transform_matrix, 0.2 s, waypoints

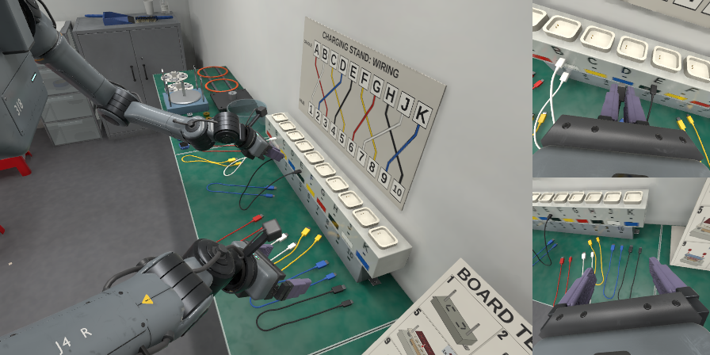R 460 -314 196, 72 27 -64, 35 -94 0, 94. L 620 123 143, 76 11 -65, 14 -99 -1, 15. Base. Camera 294 -663 713, 27 74 -61, 94 -34 1
right matrix: 0.600 0.350 0.720 0.460 0.224 -0.937 0.269 -0.314 0.768 0.000 -0.640 0.196; gripper: 0.094
left matrix: 0.640 0.135 0.756 0.620 0.080 -0.991 0.110 0.123 0.764 -0.010 -0.645 0.143; gripper: 0.015
base: 0.000 0.000 0.000

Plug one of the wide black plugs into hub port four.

right matrix: 0.600 0.350 0.720 0.460 0.223 -0.937 0.270 -0.314 0.768 -0.001 -0.640 0.196
left matrix: 0.641 0.048 0.766 0.627 0.032 -0.999 0.036 0.113 0.767 0.002 -0.642 0.098; gripper: 0.000
